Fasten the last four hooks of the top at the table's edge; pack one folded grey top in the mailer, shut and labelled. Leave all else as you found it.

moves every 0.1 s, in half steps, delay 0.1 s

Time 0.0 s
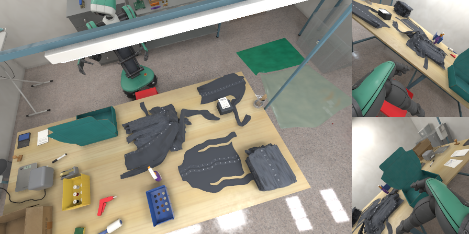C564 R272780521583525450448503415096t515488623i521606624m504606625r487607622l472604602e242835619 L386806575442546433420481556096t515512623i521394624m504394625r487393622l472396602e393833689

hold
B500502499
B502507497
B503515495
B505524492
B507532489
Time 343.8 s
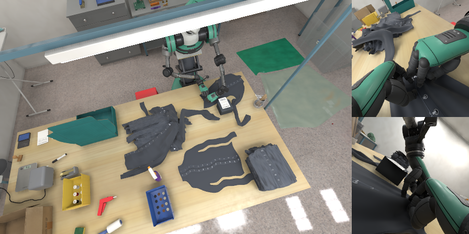C564 R553859475524579444530439427000t521544580i517548625m506543575r490540566l477539560e454841551 L556860470488597521591502541008t516469623i516436625m506456570r490459562l479460556e586809549

R492496510 L500494500l500500501
R492496508 L500494500
Lt500502501i500498500m500500502r500500502l500500502
R499498502 Lt500508500i500493500
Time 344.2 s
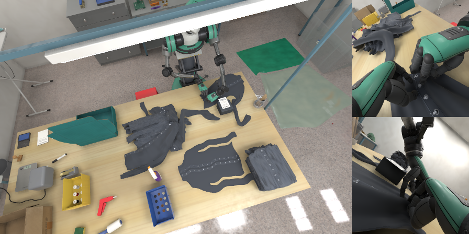C564 R551858477524579444531439427000t521544580i517548625m506543575r490540566l477539560e452842552 L556859470489597521591502541009t515470624i516436625m507456572r490459564l479461558e586809549

Lt500509500i499492500m500500502
R500500502 Lr500501501
Lt500503500
Li500499500
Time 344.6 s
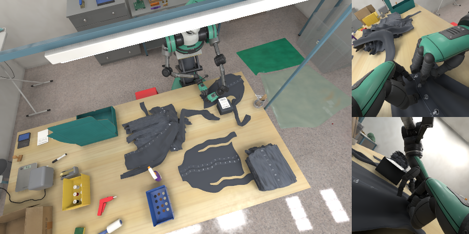C564 R551858477524579444531439427000t521544580i517548625m506543575r490540566l477539560e452842552 L556859470488597521591502541022t515479624i515427625m507457574r490460566l479461559e586809549

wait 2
R501500496 L499502502500496500500
R503502489 L497504503500494500500
R503506487 L497506503500494500500
R504508491 L498506500
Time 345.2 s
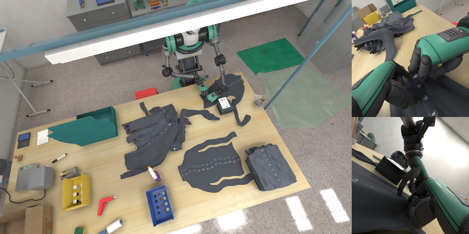C564 R551858476524579444531439427000t521544580i517548625m506543575r490540566l477539560e452842551 L556860470488597521590502543022t515480624i515427625m507457574r490460566l479461559e587811550

hold
hold
hold
Lt500503501i500497500
Lt500504501i500496500
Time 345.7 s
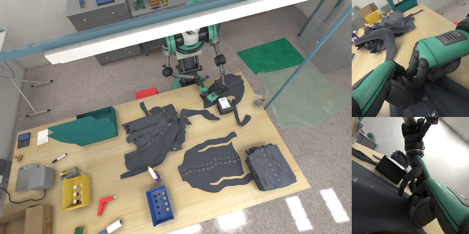C564 R552859475524579444531439427000t521544580i517548625m506543575r490540566l477539560e453841551 L555860470488597521590502545023t515480624i515427625m507457574r490460566l479461559e587811550

Lt500505501i500497500
Lt500505500
hold
Lt500504500
Lt500504500
L500504502
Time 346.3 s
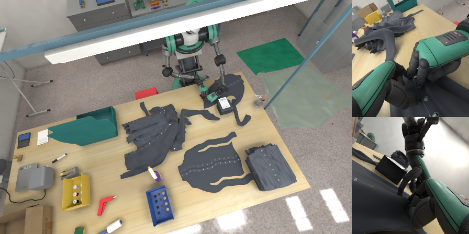C564 R552859475524579444530439427000t521544580i517548625m506543575r490540566l477539560e453841551 L555860470488597521590502545028t515483624i515424625m507457574r490460566l479461559e587811550

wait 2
R500500500
R500502500
R500502502 Lt499503500
R500502502
R500502502
Lt499502501
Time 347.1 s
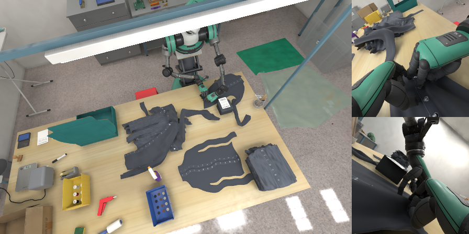C564 R552860475524579444531439427000t521544580i517548625m506543575r490540566l477539560e453842551 L555860470488597521590502545028t515484624i515424625m507457574r490460566l479461559e587811550

R500502500
hold
R500502500
hold
R500502500 Lt499502500
R500502500
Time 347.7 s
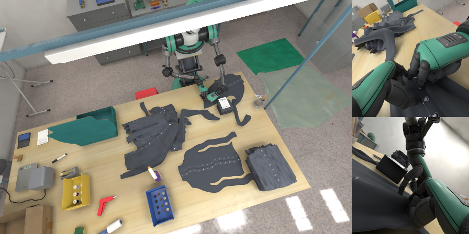C564 R552860475524579444531439427000t521544580i517548625m506543575r490540566l477539560e453842552 L555860470488597521590502545028t515483625i515424625m507457574r490460566l479461559e587811550

hold
R500502500
Lt499502499
R500502500
R500502500i500499500
Lt499501500
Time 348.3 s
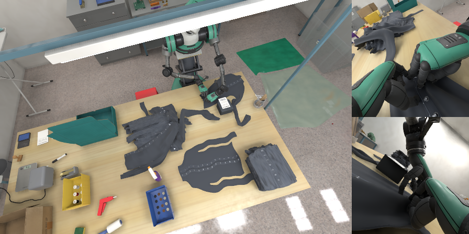C564 R552861475524579444531439427000t521544580i517548625m506543575r490540566l477539560e453842552 L555860470488597521590502545028t515484624i515424625m507457574r490460566l479461559e587811550

R500502500
R500504500
hold
R500500500 L500500500
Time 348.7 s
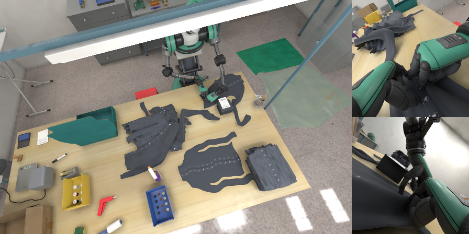C564 R552861475524579444530439427000t521544580i517548625m506543575r490540566l477539560e453842552 L555860470488597521590502545028t515484624i515424625m507457574r490460566l479461559e587811550

Lt500501501
hold
Lt500500501
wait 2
R500502500498502500500
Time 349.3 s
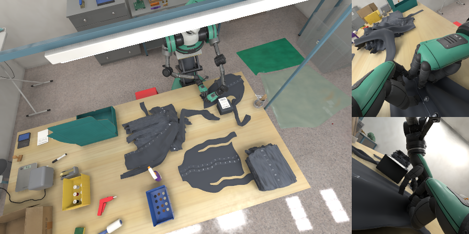C564 R552861475524579444530439427000t521544580i517548625m506543575r490540566l477539560e453842552 L555860470488597521590502545028t515483625i515424625m507457574r490460566l479461559e587811550

hold
R501502498
hold
R501502496 Lt499500499
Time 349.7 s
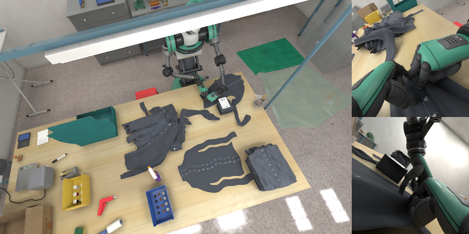C564 R552861475523579443530438427000t521544580i517547624m506543575r490540566l477539560e454842552 L555860470488597521590501545028t515483625i515424625m507457574r490460566l479461559e587811550

R501502496
R503502495
R503502495i500501500
hold
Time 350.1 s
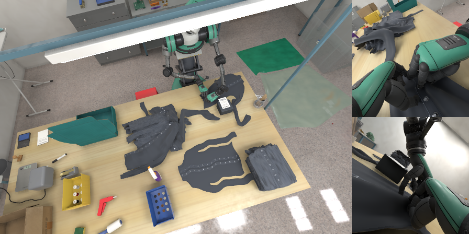C564 R552861475523579443530438427000t521544580i517547624m506543575r490540566l477539560e454842552 L555860470488597521590501544028t515483624i515424625m507457574r490460566l479461559e587811550

Ri500502501
Lt500500501
hold
Ri499503501
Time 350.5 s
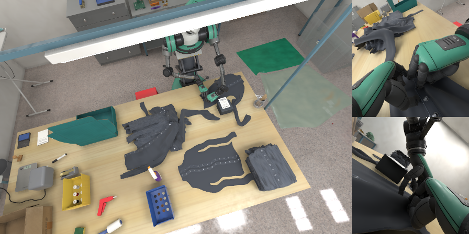C564 R552861474523579443530438427000t521544580i518547624m506543575r490540566l477539560e454842552 L555860470488597521590502545028t515483624i515424625m507457574r490460566l479461559e587811550

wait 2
Lt500500499
hold
L500500500
L500496500500498500500t501500500
L502494500
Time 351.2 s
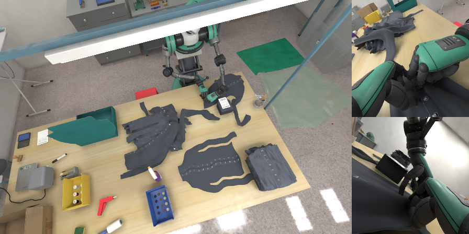C564 R552861474523579443530438427000t521544580i517549625m506543575r490540566l477539560e454842552 L555860470488597521590501545028t515483624i515424625m507457574r490460566l479461559e587811550

Ri500500499 L502492500500496500500t500498500i500503500
L504494501500494500500t500492500i500508500
Ri500499500 L507496502500490500500t500489500i500511500
Ri500497499 L507498502t501492499i501507499r500500499
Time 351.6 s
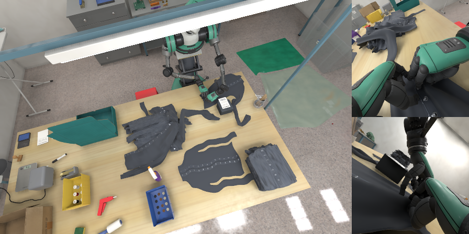C564 R552861474523579443530438427000t521544580i517550625m506543575r490540566l477539560e454842552 L556859470488597521588501547024t515481624i515427625m507457574r490460566l479461559e588812551

Ri500496499 Lt502478494i503522493m500500497r500500497l500500498
Ri500498499 Lt499500500i500502500m499500500r499500500l500501500
Ri500501500 Lt499502502m500500501r500500501l500500501
Lt500499501i500501501m500500501r500499500l500500501
